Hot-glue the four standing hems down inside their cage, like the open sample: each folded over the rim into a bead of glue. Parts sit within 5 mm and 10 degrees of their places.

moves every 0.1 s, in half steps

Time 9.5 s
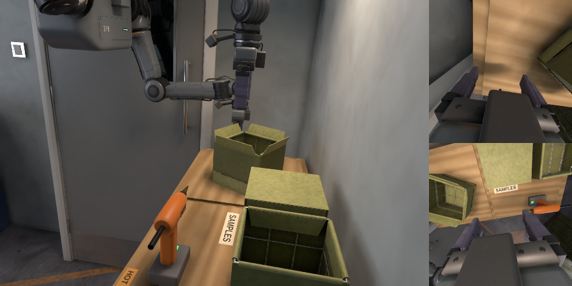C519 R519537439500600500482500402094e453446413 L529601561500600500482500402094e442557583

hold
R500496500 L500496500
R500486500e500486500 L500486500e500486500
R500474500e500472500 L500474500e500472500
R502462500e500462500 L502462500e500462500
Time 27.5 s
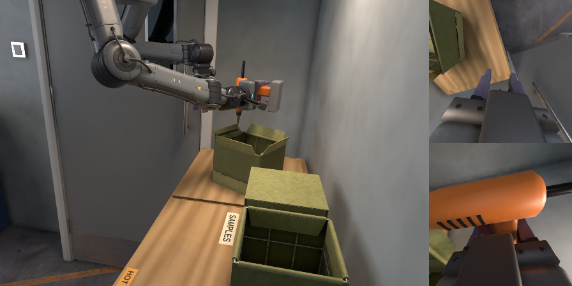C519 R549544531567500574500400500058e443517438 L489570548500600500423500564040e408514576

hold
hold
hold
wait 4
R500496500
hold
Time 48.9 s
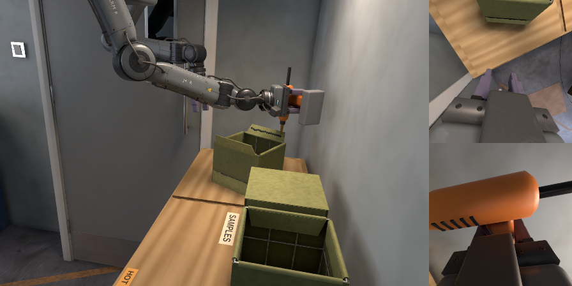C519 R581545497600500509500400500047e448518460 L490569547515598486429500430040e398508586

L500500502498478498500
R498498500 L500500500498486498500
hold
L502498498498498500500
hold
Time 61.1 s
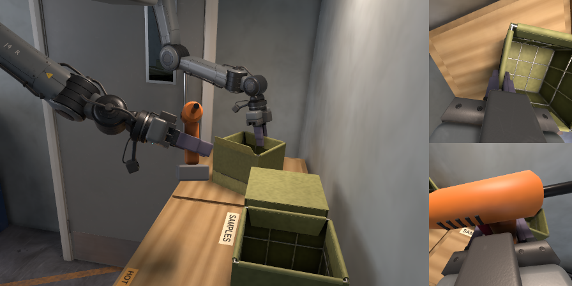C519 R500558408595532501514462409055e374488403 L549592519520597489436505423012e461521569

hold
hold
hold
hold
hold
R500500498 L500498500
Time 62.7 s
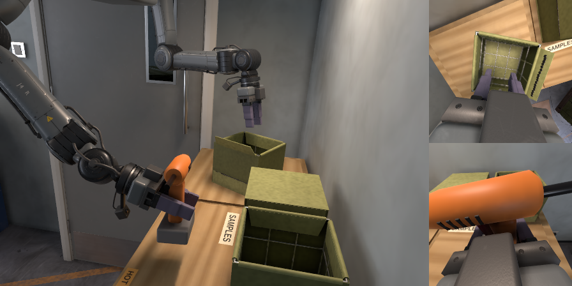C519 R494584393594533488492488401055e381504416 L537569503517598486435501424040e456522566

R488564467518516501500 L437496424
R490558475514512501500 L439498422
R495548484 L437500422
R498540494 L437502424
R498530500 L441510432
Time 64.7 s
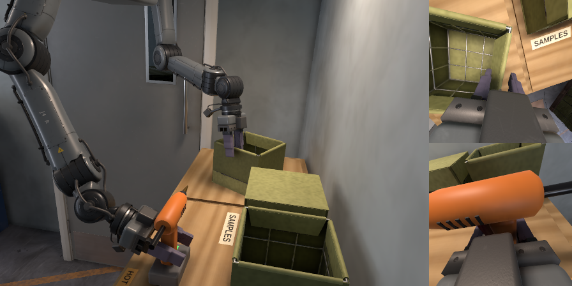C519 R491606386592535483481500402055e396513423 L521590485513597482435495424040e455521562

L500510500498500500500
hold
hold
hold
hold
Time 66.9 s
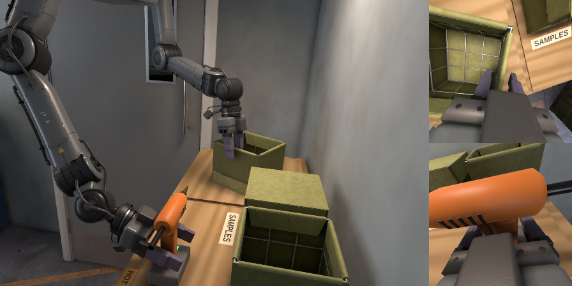C519 R491607386592535482481500402082e396514423 L521591484513597482435495424040e455521562

R478496503 L500464502
R462492507 L500444502
R451490509 L505434510500500500535
R443488510 L512436523
R443484512 L521444541
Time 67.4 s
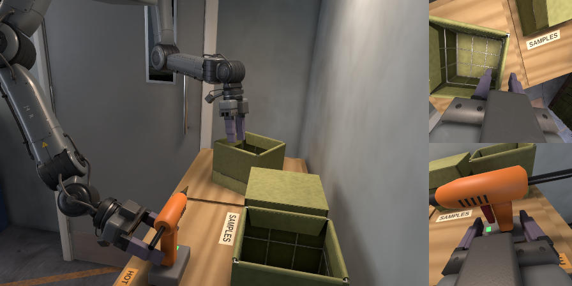C519 R480604388592535482481500402082e386510424 L522576487514597481435495424040e453522564

R443478512 L526452552
R447470510 L528456558
R451464509 L528460560
R460464507e457466491 L523468551
R472476506e471474490 L514478533
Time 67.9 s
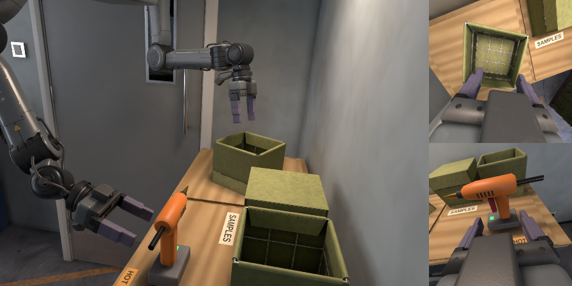C519 R466596390592535482481500402082e371502424 L529565502513597481435494424075e449522565

R486486503e484486497 L509488517
R496494500e494496500 L505494508
hold
hold
hold
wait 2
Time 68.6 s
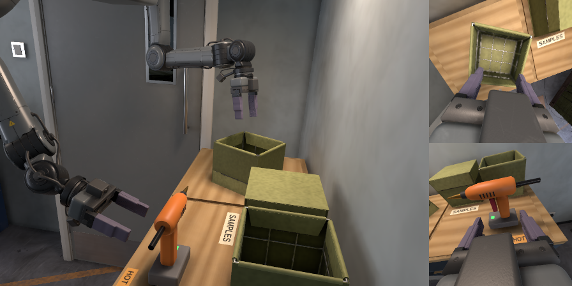C519 R464594391592535482481500402082e369500423 L531563504514597481435495424075e449522564

L500502500
hold
hold
hold
hold
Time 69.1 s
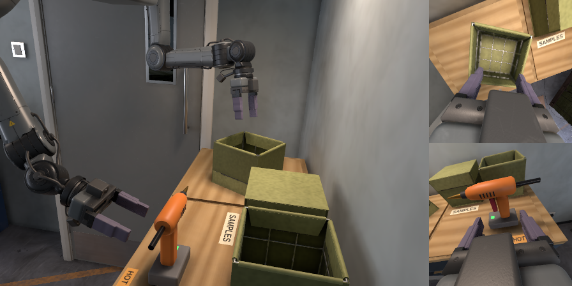C519 R464594391592535482481500402082e369500423 L531563504514597481435495424075e449522565

hold
hold
hold
hold
hold
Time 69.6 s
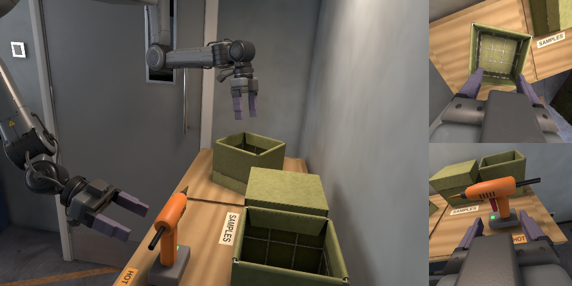C519 R464594391592535482481500402082e370500423 L531563504514597481435495424075e449522565

done
